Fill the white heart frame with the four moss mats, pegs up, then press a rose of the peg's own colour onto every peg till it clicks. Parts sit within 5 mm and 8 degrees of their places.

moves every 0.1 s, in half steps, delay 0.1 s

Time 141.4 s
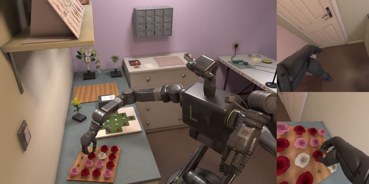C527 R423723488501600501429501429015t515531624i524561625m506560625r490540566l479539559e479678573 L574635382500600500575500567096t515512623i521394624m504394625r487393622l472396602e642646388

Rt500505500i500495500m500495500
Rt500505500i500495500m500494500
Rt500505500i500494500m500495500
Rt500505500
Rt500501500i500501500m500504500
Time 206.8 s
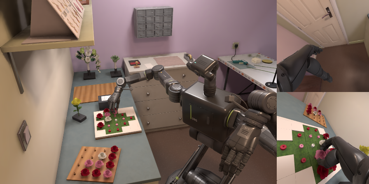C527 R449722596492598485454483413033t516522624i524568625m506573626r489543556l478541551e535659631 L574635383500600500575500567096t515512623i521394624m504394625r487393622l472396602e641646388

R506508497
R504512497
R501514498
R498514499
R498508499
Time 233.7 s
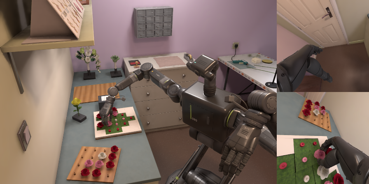C527 R440725563499600500453500412033t515521624i524568625m506570625r490541560l478540555e513651620 L574635383500600500575500567096t515512623i521394624m504394625r487393622l472396602e641646388

R501500498t500499500i500501500m500501500r500501499
R502484501t500499500i500502500m500502500
R502464496t500498500i500503500m500503500
R501438480500502500500t500497500i500505500m500504500r500500501l501500501
R502426458500504500500t500493500i500510501m500509500r500500502l501499502
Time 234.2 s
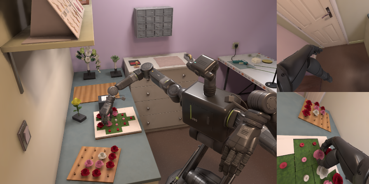C527 R440722563499600500453500412036t515519624i524570625m506572625r490542559l478540554e514650621 L574635383500600500575500567096t515512623i521394624m504394625r487393622l472396602e641646388

R501446426500508500500r499500503l500499504
R502476399500508500500
R501496380498508499500i500502500r500500502l500500503
R500498382498510499500r500500502
R501498383500510500500l501500502
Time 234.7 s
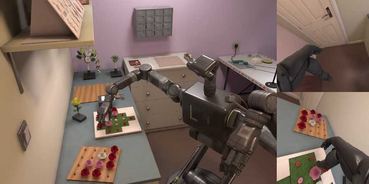C527 R440712544500600500448500415052t515513624i524580626m506580625r490542563l478539558e508653617 L575635382500600500575500567096t515512623i521394624m504394625r487393622l472396602e641646388

R501496383500510500500r500499501
R503496384500510500500r500499501
R501498383497510501500
R501498383499510502500r500499501e443558415
R500500385500510500500e447548408
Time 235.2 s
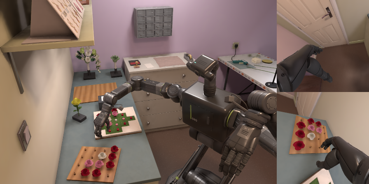C527 R439712515500600500441500419053t515512624i524580626m506581625r490541565l479539560e492670602 L574635382500600500575500567096t515512623i521394624m504394625r487393622l472396602e641646388

R503504388500508500500r500499501
R503516397500508500500
R505530428499506502500
R502540462499504502500
R502532492
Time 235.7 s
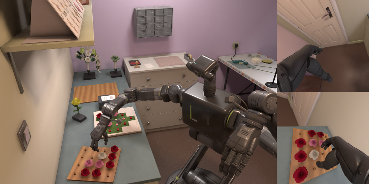C527 R439715489500600500435500424053t515512624i524580626m506581625r490540566l479539560e482680580 L574635382500600500575500567096t515512623i521394624m504394625r487393622l472396602e641646388

hold
R501500503
hold
hold
hold
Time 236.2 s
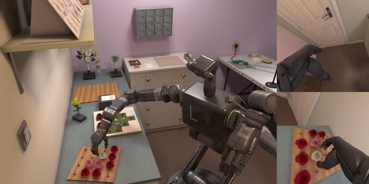C527 R439720487500600500435500424053t515512624i524580626m506581625r490540566l479539560e482682579 L574635382500600500575500567096t515512623i521394624m504394625r487393622l472396602e641646388

hold
R501496503
hold
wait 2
R504512502
R504528502
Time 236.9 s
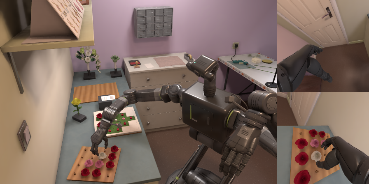C527 R439720487500600500435500424053t515512624i524580626m506581625r490540566l479539560e482682579 L574635382500600500575500567096t515512623i521394624m504394625r487393622l472396602e641647388

R504540502
R502538501
R502530501
R502522501
hold
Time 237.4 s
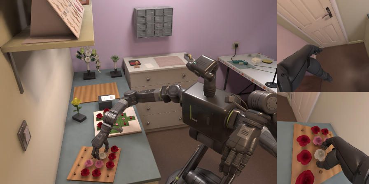C527 R439728488500600500435500424053t515512624i524580626m506581625r490540566l479539560e483685580 L574635382500600500575500567096t515512623i521394624m504394625r487393622l472396602e641647388

R502502501
hold
Rt500505500i500495500m500495500
hold
Rt500505500i500495500
Rt500504500i500494500m500496500
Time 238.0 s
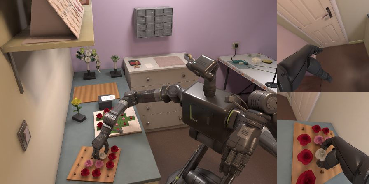C527 R439730488500600500435500424048t515515624i524578626m506578625r490540566l479539560e483685580 L574635382500600500575500567096t515512623i521394624m504394625r487393622l472396602e641646388

Rt500504500i500494500m500496500
Rt500502500i500498500m500499500
Rt501509499i499496499m500497499r500500498l500500498
Rt502516497i499493498m500494498r500500497l500500497
Rt502518496i499492498m500493498r500500497l501500497
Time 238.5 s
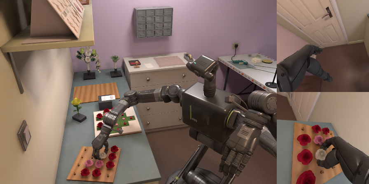C527 R439730487500600500435500424043t515517625i524574626m506575625r490540566l479539560e483685580 L574635382500600500575500567096t515512623i521394624m504394625r487393622l472396602e641647388

Rt501518496i499490498m500491498r500500497l501501497
Ri499489498r500500497
Rr500500497l500500498
Rr500500497l500500498
hold
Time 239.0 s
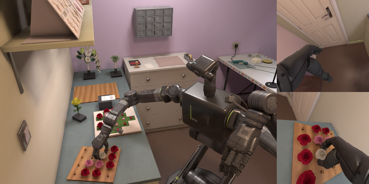C527 R439730488500600500435500424040t515519624i524574625m507575625r490540561l479540555e483685580 L574635382500600500575500567096t515512623i521394624m504394625r487393622l472396602e641647388

Rr500501497l500501498
hold
hold
R502480501r500501499l500501499
R502458501
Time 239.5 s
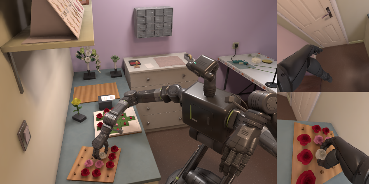C527 R439730488500600500435500424040t515519624i524574625m507575625r490541557l479541552e483685580 L574635382500600500575500567096t515512623i521394624m504394625r487393622l472396602e641647388

R502426505
R503410520500498500500r499501499
R507424554500496500500
R513456591500492500500
R514482614500492500500
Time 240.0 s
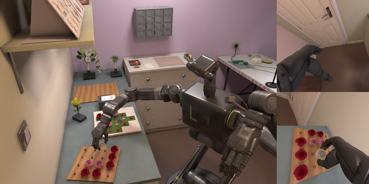C527 R440713494500600500436500423040t515519624i524574625m507574625r490542556l478542551e483680583 L574635382500600500575499567096t515512623i521394624m504394625r487393622l472396602e641646388

R514492618500492500500
R516498619500492500500
R516500615500492500500
R515498617501494498500
R515498617501494498500
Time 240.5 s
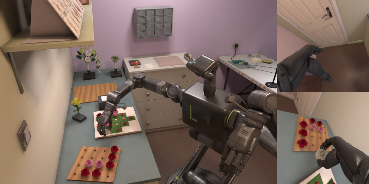C527 R444712524499600500442499419040t515519624i524574625m507574625r490542556l478542551e497664608 L574635382500600500575500567096t515512623i521394624m504394625r487393622l472396602e641647388

R516498618500492500500e575428554
R516498619500492500500
R516496618500492500500
R515498617501492498500
R516498615500492500500
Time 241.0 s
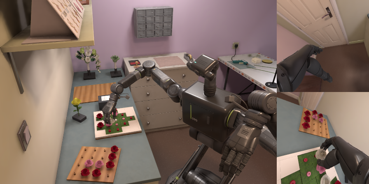C527 R448712553499600500447500415040t515519624i524574625m507574625r490542556l478542551e516647621 L574635383500600500575500567096t515512623i521394624m504394625r487393622l472396602e642646388

R515502617500492500500
R514516610500492500500
R514532593501492498500
R509546559
R505548525t502517497r500501500l500500499
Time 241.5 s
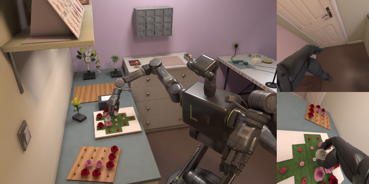C527 R451715578500600499452499413040t515519624i524574625m507574625r490542556l478542551e529646627 L575635383500600500575500567096t515512623i521394624m504394625r487393622l472396602e642646388

R501534503502498501500
hold
hold
hold
hold
hold
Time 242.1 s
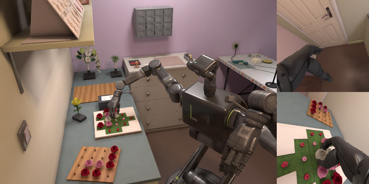C527 R452722581500600500453500412040t515519624i524574625m507574625r490543556l478542551e529648627 L575635383500600500575500567096t515512623i521394624m504394625r487393622l472396602e642646388

R499498497
hold
R501498498
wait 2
R499504497
R500510496
R500514496
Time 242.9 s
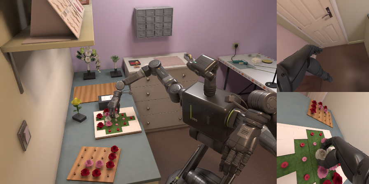C527 R451723581500600500453500412040t515519624i524574625m507574625r490543556l478542551e529648627 L575635383500600500575500567096t515512623i521394624m504394625r487393622l472396602e642646388

R502516496
R501516498
R500516500
R500510500
hold
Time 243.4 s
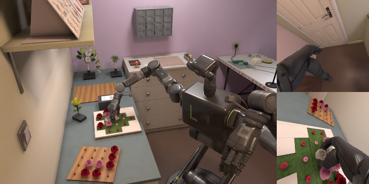C527 R451727581500600500453500412040t515519624i524573625m507574625r490543556l478542551e527649627 L574635383500600500575500567096t515512623i521394624m504394625r487393622l472396602e642646388

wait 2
R501500498t501509499i499495499m500496499
R501498498t500501500i500500501m500500501
R501488498t500499500i500501500m500501500
R500478500i500501500m500501500
R500480500
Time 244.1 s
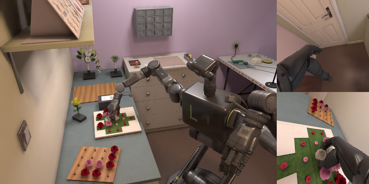C527 R451727581500600500453500412043t515517625i524574626m507575626r490543556l478542551e527649627 L574635383500600500575500567096t515512623i521394624m504394625r487393622l472396602e642646388

hold
hold
Ri500496500m500497500r500497510l501497509
Ri500494500m500495500
Ri500494500m500495500l501499507
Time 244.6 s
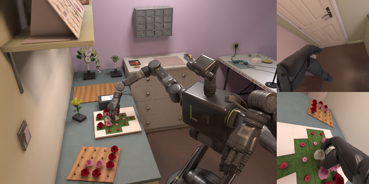C527 R451724581500600500453500412041t515517624i524573626m507574625r490541561l478539555e528648627 L574635383500600500575500567096t515512623i521394624m504394625r487393622l472396602e642646388

Ri500494500m500495500
Ri500494500m500495500
Ri499499500m500495500
Ri499500499m500498500
Rt500509499i499494498m499497498r500500499l500500499
Rr500501498l500500498
hold
R502500501t500506499m500496499r500500498
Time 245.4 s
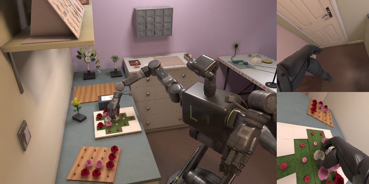C527 R451724580500600500453500412032t515520624i524566625m506568625r490541565l479539558e528648627 L575635383500600500575500567096t515512623i521394624m504394625r487393622l472396602e642646388

R500508500l500500499
R502518501i499495499r500500499
R502526501
R502532501
R502532501
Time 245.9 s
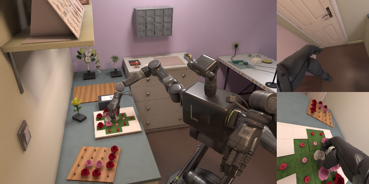C527 R451725580499600499452499412033t515518624i523566625m506568625r490540563l478539557e528649627 L575635382500600500575500567096t515512623i521394624m504394625r487393622l472396602e642646388

hold
hold
R503520504
R503510504i500496500r500500499
R501500503
R501490503l501501499
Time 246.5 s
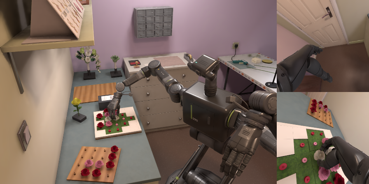C527 R451725580499600500452499412033t514518624i523566625m506568625r490541563l478539557e527649627 L575635382500600500575500567096t515512623i521394624m504394625r487393622l472396602e641646388

R502490501
Ri499494499
Rt500505500i499494499m500496500
hold
Rt499504500i500494499r500501499
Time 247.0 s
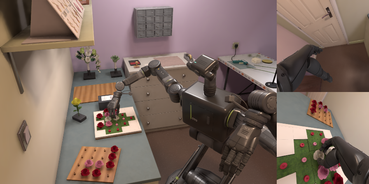C527 R451723580500600500453500412025t515523624i523563625m506565625r490541562l479540556e528648627 L575635383500600500575500567096t515512623i521394624m504394625r487393622l472396602e642646388

R502504501t499505499i500496499m500497499
R502508501
R502510501t500502499i499498499m500499499
Rt501500500i499500500m500500501r500499500
Rt500499500i500501500m500501500
Rt500498500i500502500m500502500
Rt500497500i500503500m500502500
Rt500497500i500503500m500503500
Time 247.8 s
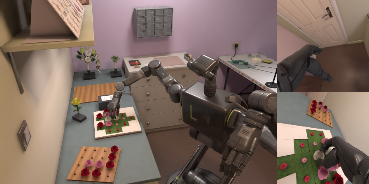C527 R451724580499600500453499412027t515522624i523563625m506566625r490540562l479540556e528648627 L575635382500600500575500567096t515512623i521394624m504394625r487393622l472396602e642646388

Rt500491500i500514500m500511500r500500502l500500501
R500504500t500486500i500520500m500517500l500500502
Rt500490500i500520499m500512500r500500502
Rt500498500i500506500m500504500r500500502l500500502
Rt500504500i500498500r500500502
